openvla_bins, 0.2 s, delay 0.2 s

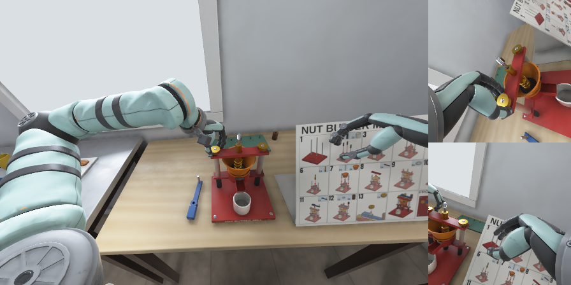R 264 10 295, -38 56 74, 13 -76 64, 26, tips 13 20 105, 20 59 105, 6 59 105. L 6 19 423, 9 78 62, -63 53 -57, 33, tips 12 -16 105, 17 -62 106, 4 -62 105. Base. Head 28 29. Camera 1325, -9 -77 -63

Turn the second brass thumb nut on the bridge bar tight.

128 128 128 128 128 128 83 128 128 128 128 128 128 128 128 128 128 128 128 128 128 128 83 128 124 128 128 132 128 128 132 128 128 128 128 128 128
